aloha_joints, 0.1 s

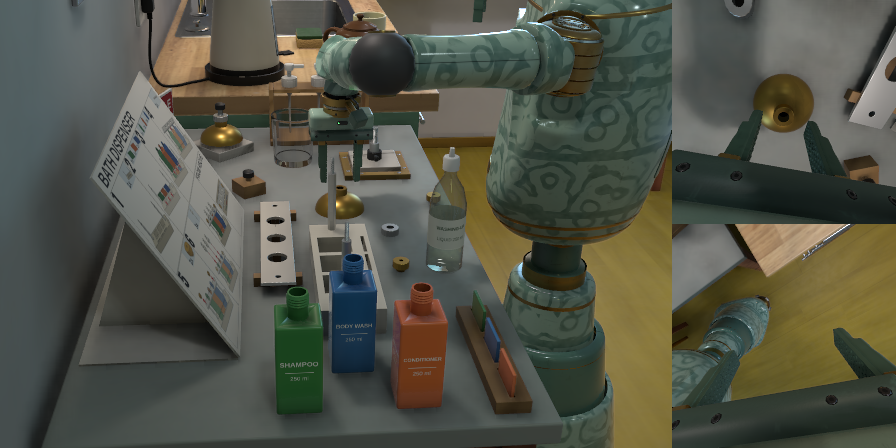R joints 50 126 -28 137 157 -106 57, 215 -410 262, 1 0 -100, 0 -100 0, 110. L joints 101 42 -108 114 -118 91 -25, 411 173 70, 0 1 -100, 94 34 0, 49. Torso joints 408. Base. Camera 106 1564 651, 20 -88 -43, -97 -22 1
[1.761, 0.727, -1.879, 1.998, -2.058, 1.589, -0.439, 0.45, 0.871, 2.204, -0.484, 2.382, 2.739, -1.845, 0.989, 1.00, 0.408, 0.000, 0.000, 0.000]

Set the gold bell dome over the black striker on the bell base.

[1.712, 0.726, -1.887, 1.983, -2.080, 1.549, -0.419, 0.45, 0.872, 2.204, -0.485, 2.383, 2.739, -1.845, 0.989, 1.00, 0.408, 0.000, 0.000, 0.000]
